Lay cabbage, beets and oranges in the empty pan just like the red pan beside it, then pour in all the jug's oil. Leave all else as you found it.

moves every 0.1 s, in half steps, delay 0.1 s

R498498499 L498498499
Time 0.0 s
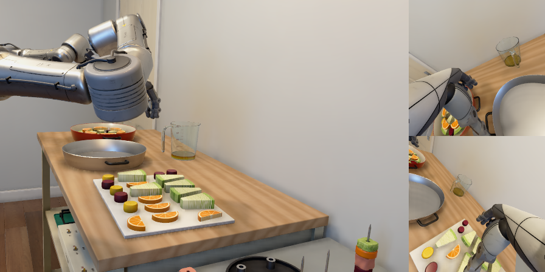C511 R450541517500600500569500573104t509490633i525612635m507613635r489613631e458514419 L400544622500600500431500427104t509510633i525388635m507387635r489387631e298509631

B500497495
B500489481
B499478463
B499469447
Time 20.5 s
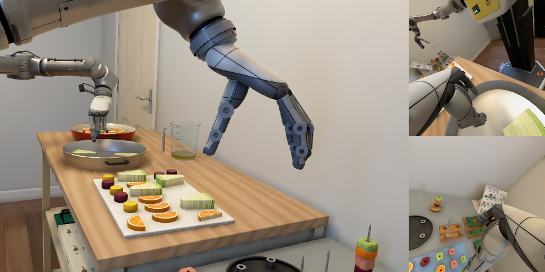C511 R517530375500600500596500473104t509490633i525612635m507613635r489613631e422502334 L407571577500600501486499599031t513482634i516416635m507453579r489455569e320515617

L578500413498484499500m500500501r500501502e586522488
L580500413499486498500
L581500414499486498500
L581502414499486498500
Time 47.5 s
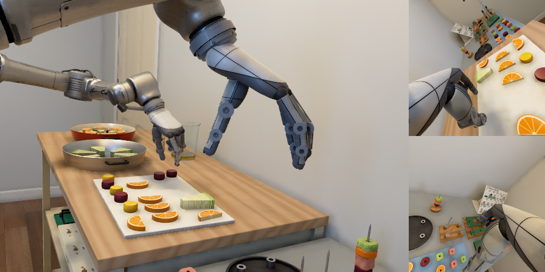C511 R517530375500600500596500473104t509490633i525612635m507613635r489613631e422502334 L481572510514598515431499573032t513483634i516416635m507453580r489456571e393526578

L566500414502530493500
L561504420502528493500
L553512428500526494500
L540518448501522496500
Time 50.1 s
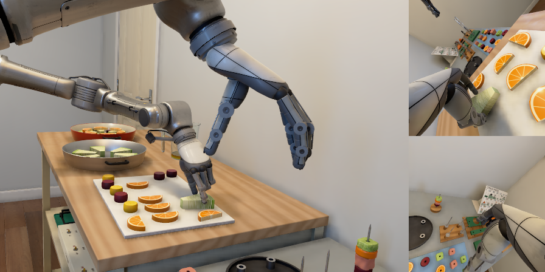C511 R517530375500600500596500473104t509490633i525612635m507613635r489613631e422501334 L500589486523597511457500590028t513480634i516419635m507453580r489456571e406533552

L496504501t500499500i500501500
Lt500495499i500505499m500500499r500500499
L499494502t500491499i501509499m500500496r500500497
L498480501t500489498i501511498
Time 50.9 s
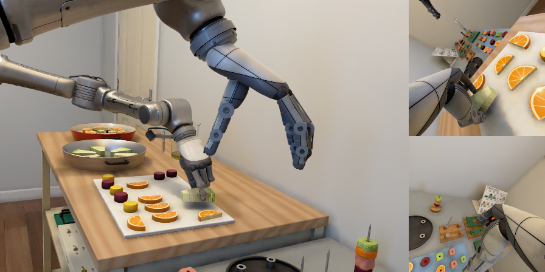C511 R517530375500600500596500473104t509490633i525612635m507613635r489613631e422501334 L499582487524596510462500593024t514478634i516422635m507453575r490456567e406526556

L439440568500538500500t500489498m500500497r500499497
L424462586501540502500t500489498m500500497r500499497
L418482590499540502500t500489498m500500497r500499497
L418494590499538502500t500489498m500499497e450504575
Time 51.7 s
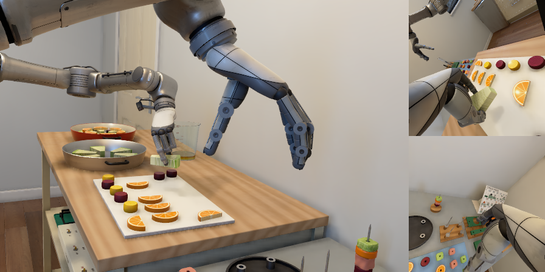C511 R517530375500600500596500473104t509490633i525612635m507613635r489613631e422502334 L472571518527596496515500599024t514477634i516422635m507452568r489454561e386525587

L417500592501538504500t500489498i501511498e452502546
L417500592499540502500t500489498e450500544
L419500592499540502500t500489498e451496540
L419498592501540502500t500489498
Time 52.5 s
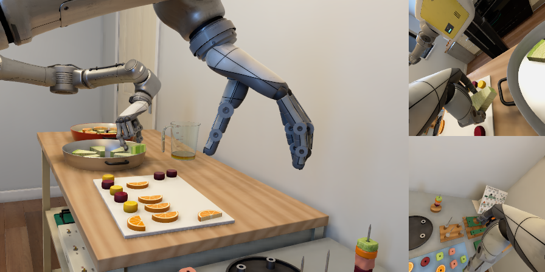C511 R517530375500600500596500473104t509490633i525612635m507613635r489613631e422502334 L439571555521596483563500577024t514477634i516422635m507452568r488454560e363523605

L421508591501540502500t499489498e457490524
L428518581502536501500t499489498e461494518
L441528565502530501500t499489498e473486513
L460534544501524502500t499489498e487488507
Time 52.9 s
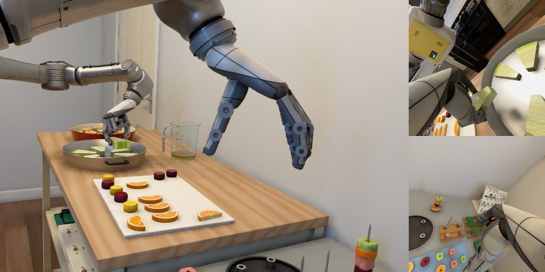C511 R517530375500600500596500473104t509490633i525612635m507613635r489613631e422502334 L426573570517596479580499561024t514477634i516422635m507452568r488454560e356522609

L478534525501516502500t499489498
L490522509501510502500t499489498
Lt499489498
Lt499489498
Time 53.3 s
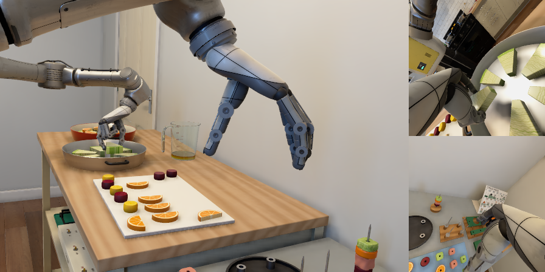C511 R517530375500600500596500473104t509490633i525612635m507613635r489613631e422502334 L421579576513596477587500550024t514477634i516422635m507452568r488454560e354521610

Lt499489498
L496502501t499489498
L497524503502498499500t499489498
L497546503t499489498
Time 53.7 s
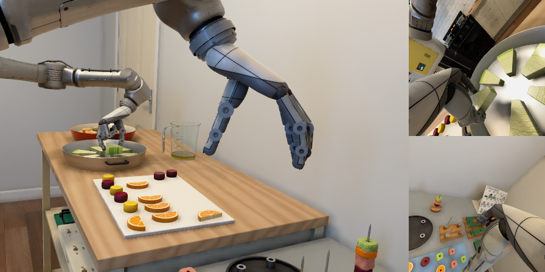C511 R517530375500600500596500473104t509490633i525612635m507613635r489613631e422502334 L420580576513597477587500550024t514477634i516422635m507452568r488454560e354522610

L497552503t499489498
L497544503t499489498
L496530501t499489498
L496520499t499492499i501508499
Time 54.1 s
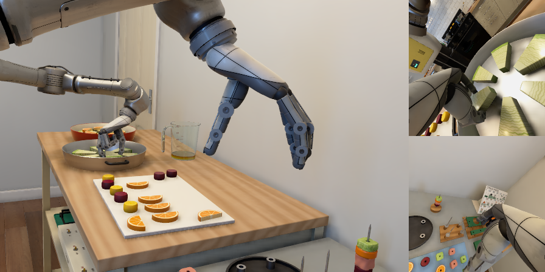C511 R517530375500600500596500473104t509490633i525612635m507613635r489613631e422502334 L420590577513597478586500550024t514477634i516422635m507452568r488454560e354528609

L498508499t500497500i501503500
L498502501t500501500i500499500
hold
L496496501t500501500i500499500
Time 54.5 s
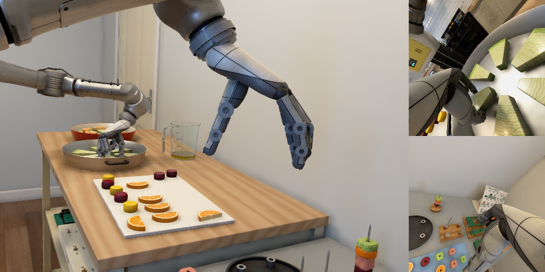C511 R517530375500600500596500473104t509490633i525612635m507613635r489613631e422502334 L420592577513597478587500550027t514479634i517421635m507452568r488454560e354528608

L496482501
L498464501t500502500i500498500
L498440494502496501500e507468502
L501424481505492503500t500499500i500501500m500500501r500500501e511458501
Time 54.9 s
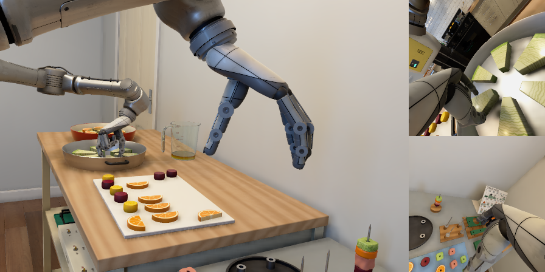C511 R517530375500600500596500473104t509490633i525612635m507613635r489613631e422502334 L420586576513597479586500551029t513481634i517419635m507452568r488454560e353525609

L507424455507490504500m500501506r500502505e524458496
L512436429508490506500m500502508r501503507e536470488
L517456407508488506500m500502508r501503507e547482481
L520476395508488506500m500500506r500501506e554490475
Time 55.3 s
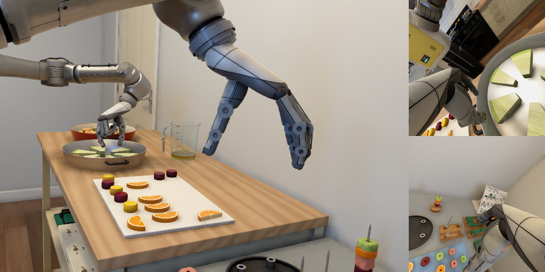C511 R517530375500600500596500473104t509490633i525612635m507613635r489613631e422502334 L422573566511598485583499556026t514479634i517421635m507453574r489456565e357519609

L518492390508488506500i499499500m500499505r500500504
L520496389508488506500r500500503
L520498389506488507500
L521500391506488507500r500500501
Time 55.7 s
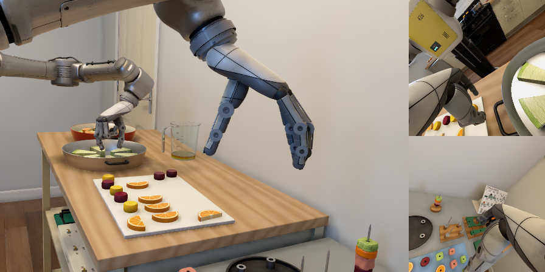C511 R517530375500600500596500473104t509490633i525612635m507613635r489613631e422502334 L428572541506600493577500564027t514479634i516420635m507453580r489457571e372518601

L519502392505488505500e565506450
L519506392505488505500e566500445
L518512402505490505500
L514520420505490505500
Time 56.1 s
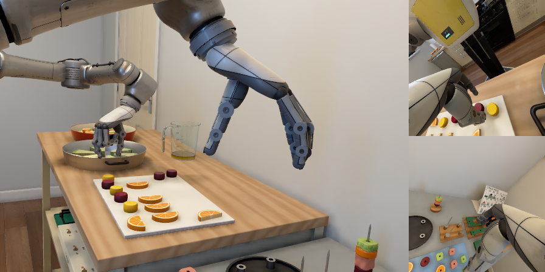C511 R517530375500600500596500473104t509490633i525612635m507613635r489613631e422502334 L431573522503600498572500569027t514479634i516420635m507453580r489457571e382518593

L509526448503492503500
L503528472501494502500
L499518490
hold
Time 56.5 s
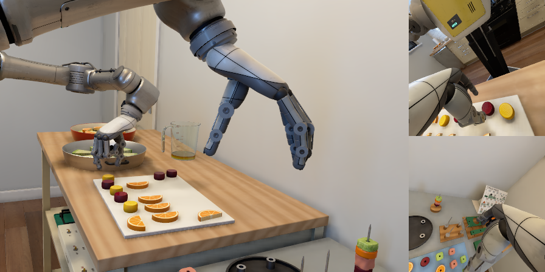C511 R517530375500600500596500473104t509490633i525612635m507613635r489613631e422502334 L433578512500600501568500573027t514479634i516420635m507453580r489457571e389522585

hold
hold
hold
hold
L499500502
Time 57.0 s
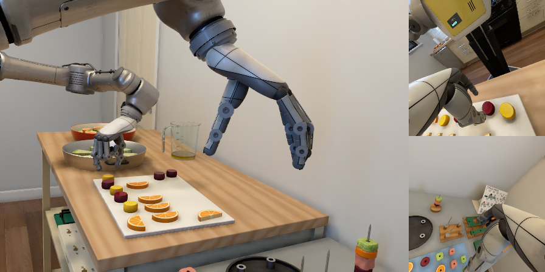C511 R517530375500600500596500473104t509490633i525612635m507613635r489613631e422502334 L433578512500600500568500573027t514479634i516420635m507453580r489457571e389522585

hold
hold
hold
L496518501
L496540501
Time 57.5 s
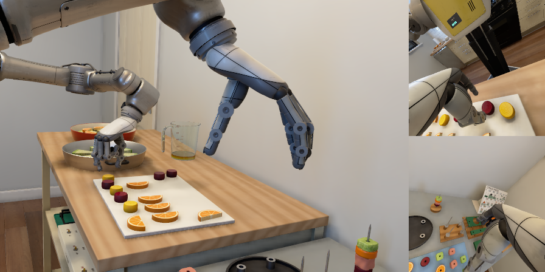C511 R517530375500600500596500473104t509490633i525612635m507613635r489613631e422502334 L434578512500600500568500573027t514479634i516420635m507453580r489457571e389523585

L496552501500502500500
L496548501t500498500i500502500
L496538501t501495500i501505500
L496526501
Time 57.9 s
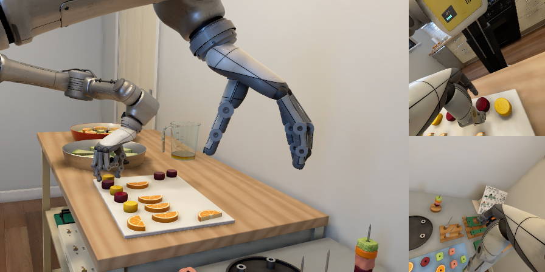C511 R517530375500600500596500473104t509490633i525612635m507613635r489613631e422502334 L433587512500600500569500572026t514479634i516420635m507453580r489457571e389528584

L498514501t501496500i500505500
Lt501496500i500505500
Lt501496500
L498496501t500500499i500501500
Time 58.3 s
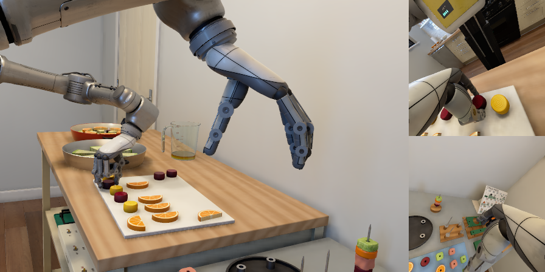C511 R517530375500600500596500473104t509490633i525612635m507613635r489613631e422502334 L433591512500600500569500572018t515474634i516425636m507453580r489457571e388530583

L498482501t500496499i500505499m500500499r500500499e506482498
L496464501t500492498i501509498m500500497r500500497e506474500
L492436508t501489498i502512497m500500496e501462510
L484420519t501489498r500500497
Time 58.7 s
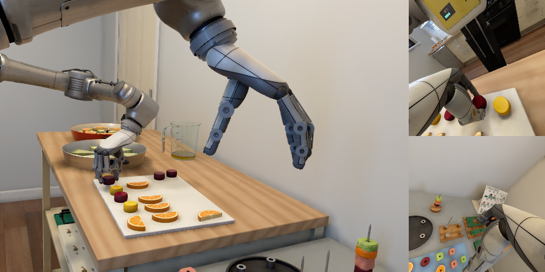C511 R517530375500600500596500473104t509490633i525612635m507613635r489613631e422501334 L433587512500600500569500572017t515473634i516427635m507453578r489457569e389527584

L468422544t501488498m500500497r500500497
L452438571t501488498m500500497r500500497
L439462591500502500500t501488498m500500497r500500497e432474564
L435482600t501489497m500500497r500499497e422482564
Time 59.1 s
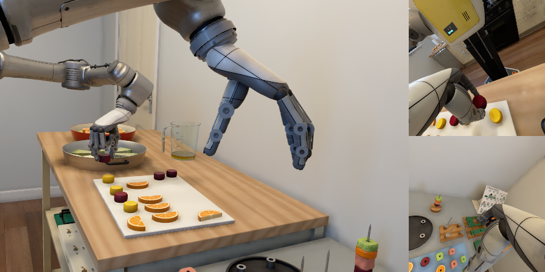C511 R517530375500600500596500473104t509490633i525612635m507613635r489613631e422502334 L427572522501600500569499572017t515473634i517427635m507453574r489457566e382519592

L432496601t501489497m500500497r500499497e418484559
L432500601
L432500601501502502500t501489498m500500497r500499498
L434500602
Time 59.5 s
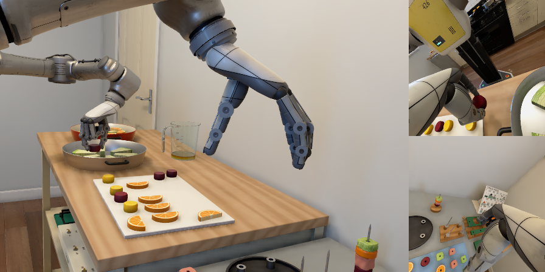C511 R517530375500600500596500473104t509490633i525612635m507613635r489613631e422502334 L413571543501600500570499572017t515473634i517427635m507453571r489456562e365515605

L432500603
L432500601501502502500t501488497m500499498r500499499e411480532
L432504601e412478527
L435508598e417484522
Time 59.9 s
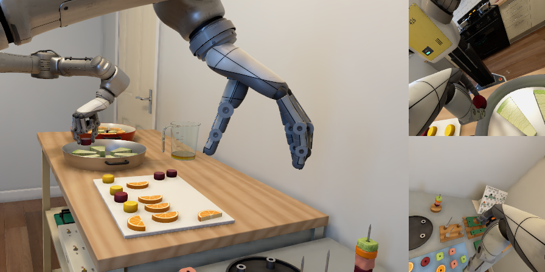C511 R517530375500600500596500473104t509490633i525612635m507613635r489613631e422502334 L398571566501600500571499571017t515472634i517427635m507452568r489454561e340511615

L441520590e429492515
L451530573501502502500
L467538548
L483536523
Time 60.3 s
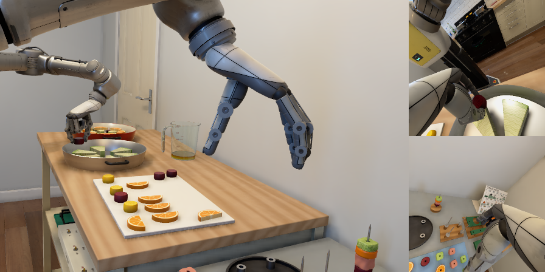C511 R517530375500600500596500473104t509490633i525612635m507613635r489613631e422502334 L389577580500600500571500570017t515472634i517427635m507452567r489454561e328511617

L494524508
hold
hold
hold
L496522501
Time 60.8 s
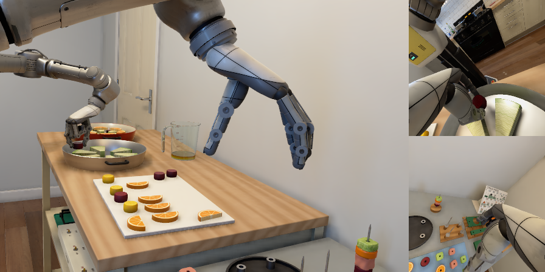C511 R517530375500600500596500473104t509490633i525612635m507613635r489613631e422502334 L388580581500600500571500570017t515472634i517427635m507452567r489454561e328512617

L496546501
L496556501
L498546501
L498532501501500498500
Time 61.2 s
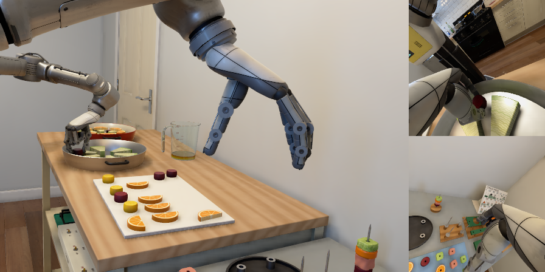C511 R517530375500600500596500473104t509490633i525612635m507613635r489613631e422502334 L388589582500600500571500570017t515472634i517427635m507452567r489454561e328518616

L498520499t501492498i500508498
L498510499t500497500i500503500
Lt500501500i500499500
hold
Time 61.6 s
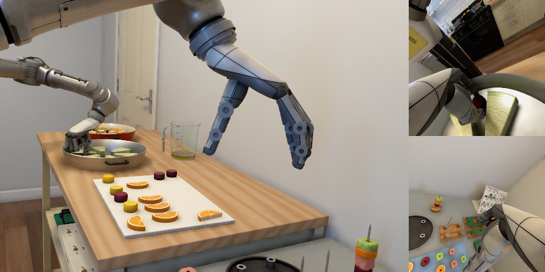C511 R517530375500600500596500473104t509490633i525612635m507613635r489613631e422502334 L388592581500600501571499570017t515473634i517427635m507452567r489454561e328519616

L496494501i501499500
L496480501t500501500
L498462501t499503500i500497500
L503438495500496500500
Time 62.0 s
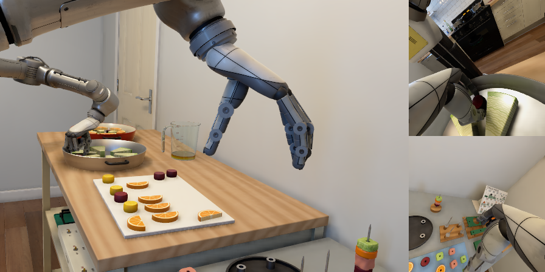C511 R517530375500600500596500473104t509490633i525612635m507613635r489613631e422502334 L388591581501600501571499570020t515474634i517425636m507452567r489454561e328518616

L509422485500492500500t500501500i500499500m500501503r500501503e508460500
L525420462500490500500t500502500i500497500m500502507r500501506e528464497
L543432437498488501500i499498500m500502508r500503507e552478492
L559458416498488501500t500502500i499497500m500501508r500501506
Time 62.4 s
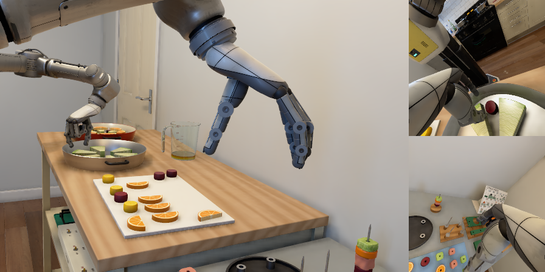C511 R517530375500600500596500473104t509490633i525612635m507613635r489613631e422502334 L392575576501600501567499574023t514477634i517422636m507453572r489455565e332510616

L565480410498488501500i499499500m499499506r500501505
L569492407500488500500
L568498405500488500500
L568500404498488499500m500500501e587516469
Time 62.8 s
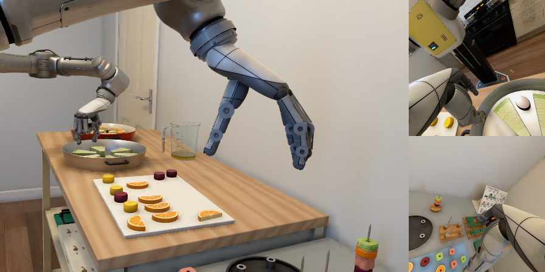C511 R517530375500600500596500473104t509490633i525612635m507613635r489613631e422502334 L406571558500600501561499579026t514478634i516420636m506453579r489457571e350514612

L568500405498488499500e587514462
L566502406499488498500e588514456
L567506408499488498500e583518453
L561512418499488496500e573520454
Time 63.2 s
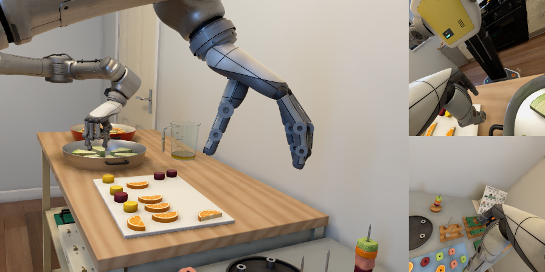C511 R517530375500600500596500473104t509490633i525612635m507613635r489613631e422501334 L420572538499600501554499584026t514478634i516420636m507453580r489457571e367516603

L552520430499490496500e558520460
L533528452499492498500
L516530475498494499500
L506520490
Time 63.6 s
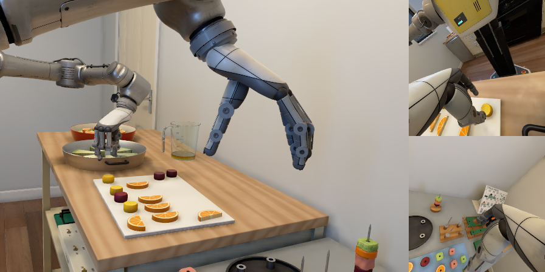C511 R517530375500600500596500473104t509490633i525612635m507613635r489613631e422502334 L429575526500600501549499587026t514478634i516420636m507453580r489457571e376519598

hold
L498500501
hold
L498502501
